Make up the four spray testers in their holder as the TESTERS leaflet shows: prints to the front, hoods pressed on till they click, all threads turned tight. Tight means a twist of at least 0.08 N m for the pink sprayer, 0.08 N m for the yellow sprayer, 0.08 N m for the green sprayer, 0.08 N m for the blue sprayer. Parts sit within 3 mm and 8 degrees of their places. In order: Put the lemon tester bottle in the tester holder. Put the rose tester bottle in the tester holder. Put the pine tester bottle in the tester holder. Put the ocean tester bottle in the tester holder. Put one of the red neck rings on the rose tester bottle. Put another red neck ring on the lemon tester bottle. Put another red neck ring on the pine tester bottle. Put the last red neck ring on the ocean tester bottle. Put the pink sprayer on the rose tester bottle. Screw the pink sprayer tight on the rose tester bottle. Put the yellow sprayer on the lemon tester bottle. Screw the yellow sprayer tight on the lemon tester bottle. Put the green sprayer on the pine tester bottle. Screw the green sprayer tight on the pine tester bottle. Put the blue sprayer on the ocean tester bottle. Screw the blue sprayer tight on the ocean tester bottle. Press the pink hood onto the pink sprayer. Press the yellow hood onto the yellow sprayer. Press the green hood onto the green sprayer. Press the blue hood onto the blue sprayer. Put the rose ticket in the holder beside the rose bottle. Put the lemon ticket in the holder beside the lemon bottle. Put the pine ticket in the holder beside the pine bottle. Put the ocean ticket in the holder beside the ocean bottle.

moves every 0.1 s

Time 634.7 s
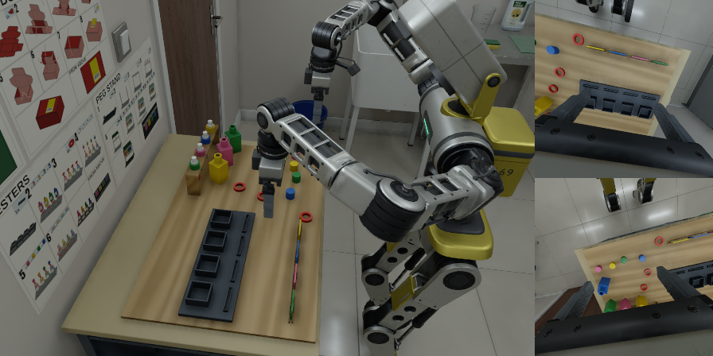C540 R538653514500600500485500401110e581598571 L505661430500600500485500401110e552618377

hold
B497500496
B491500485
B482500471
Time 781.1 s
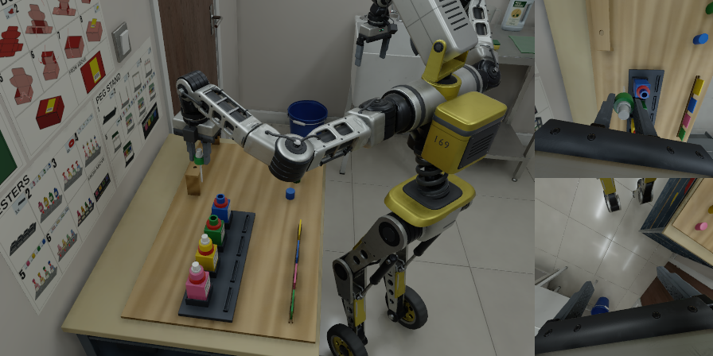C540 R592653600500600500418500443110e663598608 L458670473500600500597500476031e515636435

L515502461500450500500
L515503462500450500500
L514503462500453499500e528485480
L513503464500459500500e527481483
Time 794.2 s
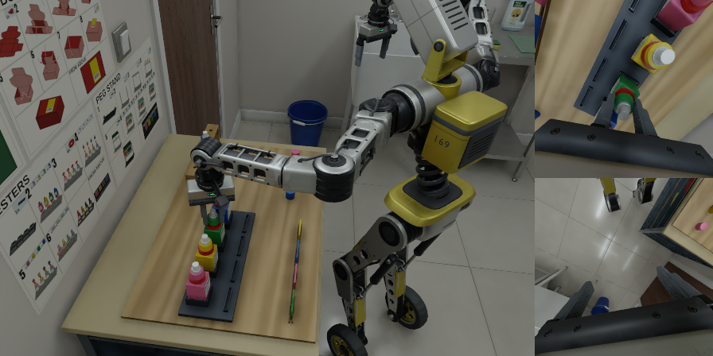C540 R592653600500600500418500443110e663598608 L468696445500600501400500491031e535636419

L499500500500559500500
L500500500500559500500
L500500500500558501500e501504499
L500500501500558500500
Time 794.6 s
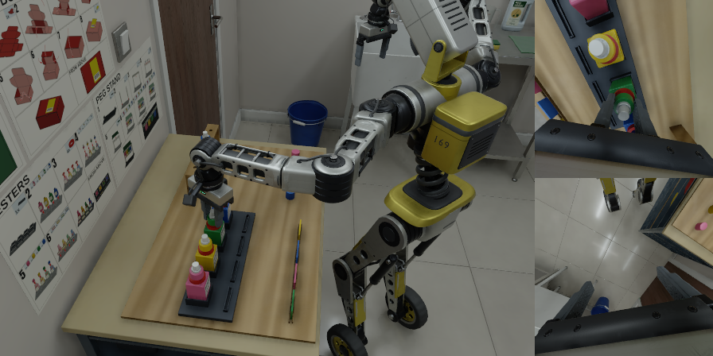C540 R592653600500600500418500443110e663598608 L468696445500600500430500571031e535637419

L499500500500559500500
L499500500500557500500
L500500501500545500500
L500500501500531500510e502503499
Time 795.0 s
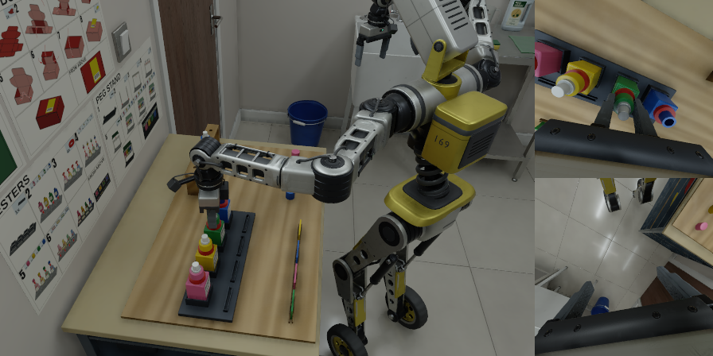C540 R592653600500600500418500443110e663598608 L468696445501600499502501600031e534636419

L500500500501516500500
hold
L500500500500500500500
L500500500
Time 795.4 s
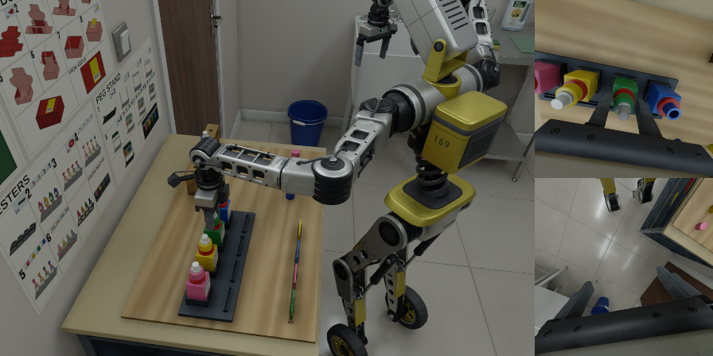C540 R592653600500600500418500443110e663597608 L467696445501600500516500599041e534637419

hold
hold
hold
L500500500500486500500
L500500500500471500500
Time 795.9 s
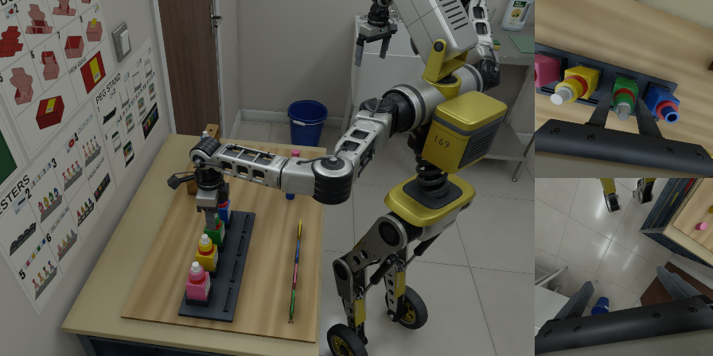C540 R592653600500600500418500443110e663598608 L467696445501600500501500600041e534637419

L500500500500458500500
L500500499500448500500
L500500499500443500500e502501499
L501500500500442500500
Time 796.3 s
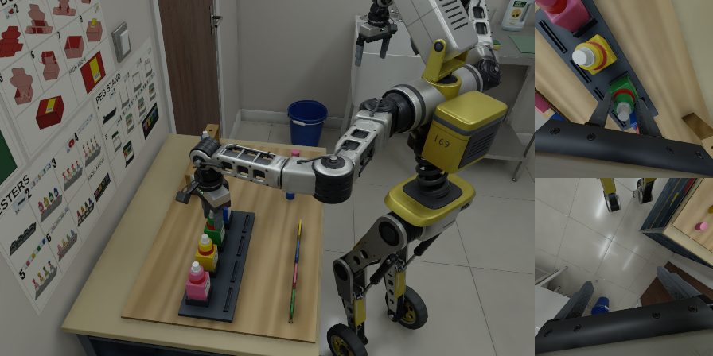C540 R592653600500600500418500443110e663597608 L468696445500600501431500572041e535637419

L501500501500442500500
L500500500500442500500e500499500
L500500500500443500500
L501500500500443500500
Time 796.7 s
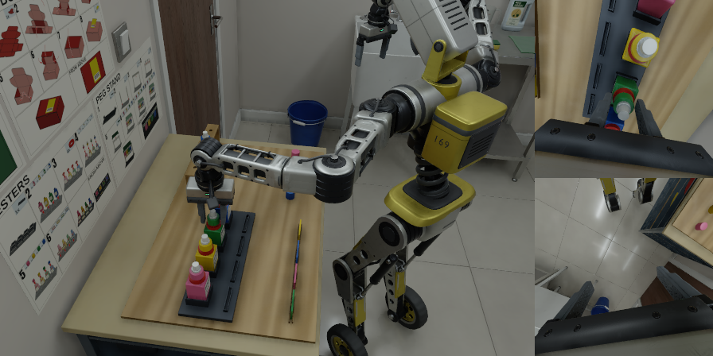C540 R592653600500600500418500443110e663598608 L468696445500600501400500494041e535636419

L501500500500442500500e502500499
L500500500500442500500
L500500501500442500500
L500500501500442500500
